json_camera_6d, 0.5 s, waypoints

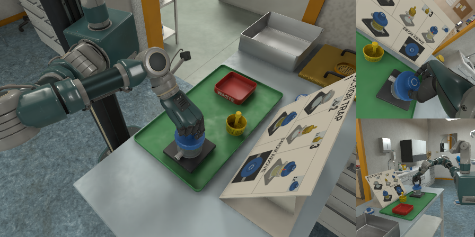R 32 35 671, 4 63 78, 73 51 -45, 27, tips 14 18 125, 15 75 126, 6 45 63, -10 43 55, -22 42 51. Camera 662, -4 -63 -77
{"arm": {"position": [0.032, 0.035, 0.671], "rotation": [0.677, -0.590, 0.439, 0.735, 0.507, -0.451], "gripper": 0.027, "thumb": [0.014, 0.018, 0.125], "index": [0.015, 0.075, 0.126], "middle": [0.006, 0.045, 0.063], "ring": [-0.010, 0.043, 0.055], "little": [-0.022, 0.042, 0.051]}}

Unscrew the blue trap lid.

{"arm": {"position": [0.034, 0.032, 0.673], "rotation": [0.955, 0.200, -0.217, -0.292, 0.747, -0.597], "gripper": 0.029, "thumb": [0.016, 0.016, 0.124], "index": [0.016, 0.077, 0.126], "middle": [0.006, 0.044, 0.073], "ring": [-0.010, 0.040, 0.065], "little": [-0.022, 0.040, 0.057]}}
